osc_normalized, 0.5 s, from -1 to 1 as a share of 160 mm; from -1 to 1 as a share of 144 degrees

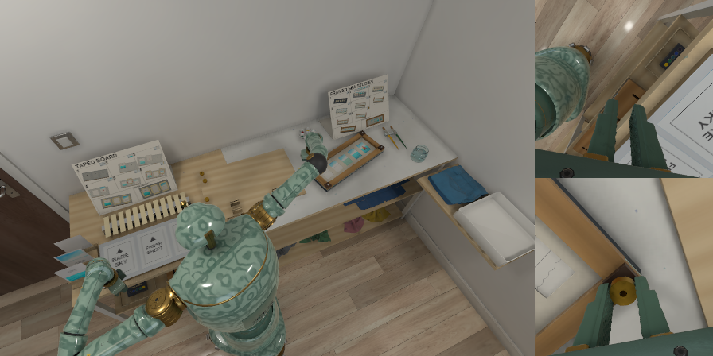R 211 -744 61, 0 0 -100, 62 79 0, 23. L 342 327 147, 0 0 -100, 100 2 0, 14. Base. Camera -324 152 1382, 40 -41 -82, -73 -69 -1

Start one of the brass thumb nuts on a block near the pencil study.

[-0.014, -0.005, -0.001, -0.001, -0.001, -0.427, 1.00, 0.000, 0.000, 0.000, 0.000, 0.000, 0.000, 0.75, 0.000, 0.000, 0.000]
